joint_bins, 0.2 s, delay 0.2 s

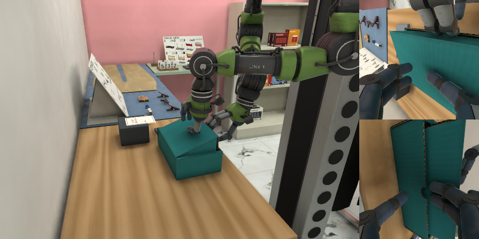R joints -66 -19 94 -14 -67 62, 316 15 75, 81 12 -57, 57 8 82, 34, tips 0 -26 145, 12 25 147, -12 25 147. L joints -19 -7 98 2 -90 -64, 408 18 132, 8 -66 -75, -9 74 -67, 22, tips 0 20 145, 12 -19 147, -12 -18 146. Torso joints 833. Base. Camera 610 748 464, -21 -90 -39, -97 23 0

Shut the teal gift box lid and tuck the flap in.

123 126 130 127 127 133 89 128 125 128 128 131 128 128 132 128 128 128 128 128 128 128 70 128 134 128 128 122 128 128 122 129 128 128 128 128
